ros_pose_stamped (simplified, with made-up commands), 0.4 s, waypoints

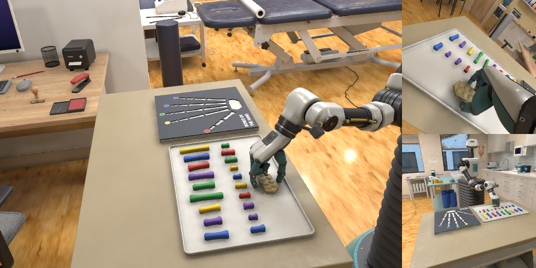R 612 -171 818, 2 8 -100, 97 -23 0, 34, tips 15 13 124, 15 80 125, 6 44 75, -10 40 66, -21 39 60. Base. Camera 1114 456 1458, -38 -76 -52, -88 48 -6
pose: {position: {x: 0.6123, y: -0.1708, z: 0.8183}, orientation: {x: -0.782, y: -0.622, z: -0.032, w: 0.025}}
gripper: {position: 0.0339}
thumb: {thumb_x: 0.0148, thumb_y: 0.0130, thumb_z: 0.1242}
index: {index_x: 0.0153, index_y: 0.0800, index_z: 0.1253}
middle: {middle_x: 0.0063, middle_y: 0.0438, middle_z: 0.0745}
ring: {ring_x: -0.0101, ring_y: 0.0401, ring_z: 0.0662}
little: {little_x: -0.0213, little_y: 0.0392, little_z: 0.0599}
base: {forward: 0.0000, left: 0.0000, turn_left: 0.000}

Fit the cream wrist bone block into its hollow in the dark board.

pose: {position: {x: 0.6105, y: -0.1701, z: 0.8206}, orientation: {x: -0.785, y: -0.619, z: -0.034, w: 0.021}}
gripper: {position: 0.0243}
thumb: {thumb_x: 0.0148, thumb_y: 0.0201, thumb_z: 0.1242}
index: {index_x: 0.0146, index_y: 0.0729, index_z: 0.1253}
middle: {middle_x: 0.0063, middle_y: 0.0434, middle_z: 0.0745}
ring: {ring_x: -0.0102, ring_y: 0.0402, ring_z: 0.0664}
little: {little_x: -0.0205, little_y: 0.0388, little_z: 0.0600}
base: {forward: -0.0001, left: 0.0001, turn_left: 0.000}
